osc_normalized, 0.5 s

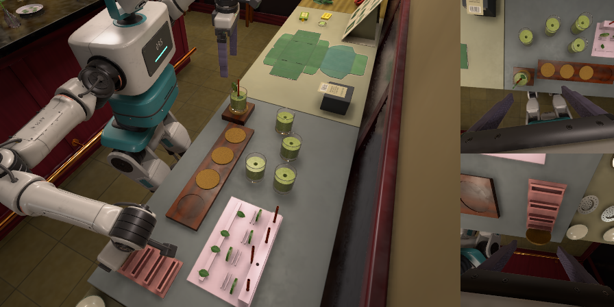R 222 -558 119, -49 11 -87, -22 -97 0, 107. L 371 39 299, 0 0 -100, 0 -100 0, 128. Camera 563 -727 760, -16 62 -77, 97 22 -3

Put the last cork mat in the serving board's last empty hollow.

[-0.013, 0.002, -0.038, 0.000, 0.000, 0.000, -0.67, 0.000, 0.000, 0.000, 0.000, 0.000, 0.000, -1.00]
